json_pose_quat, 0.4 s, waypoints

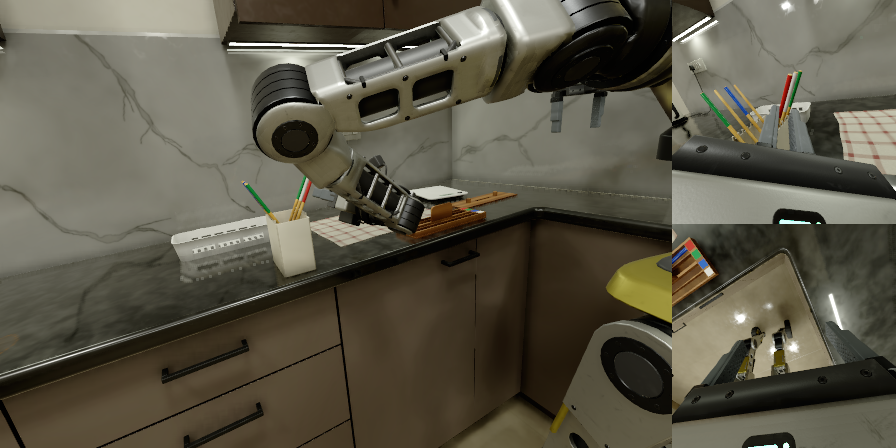R 420 -235 1097, 0 0 -100, 0 -100 0, 110. L 416 440 1018, 82 56 13, 56 -71 -43, 15. Camera -257 542 1139, 95 -18 -27, -21 -97 -11
{"right": {"position": [0.420, -0.235, 1.097], "rotation": [0.000, -1.000, 0.000, 0.000], "gripper": 0.110}, "left": {"position": [0.416, 0.440, 1.018], "rotation": [0.375, -0.657, -0.051, -0.652], "gripper": 0.015}}

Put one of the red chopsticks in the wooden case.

{"left": {"position": [0.448, 0.463, 1.023], "rotation": [0.376, -0.659, -0.050, -0.650]}}
